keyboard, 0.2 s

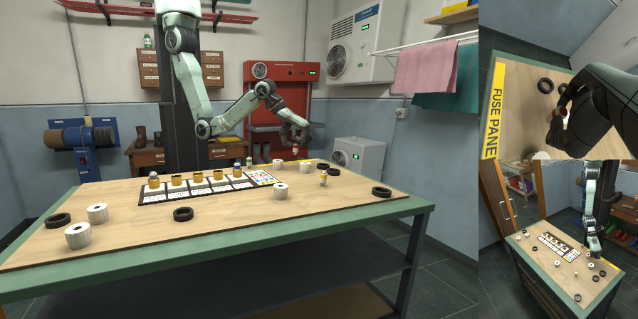R 224 205 881, 1 100 0, 96 -1 -28, 7, tips 22 37 128, 24 73 130, 8 53 80, -13 49 72. Base. Camera 300, 0 27 96, 100 2 0

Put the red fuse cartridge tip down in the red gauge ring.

> a15 r19 s8 e3 x7 middle 0 0 -1 ring 0 0 -1
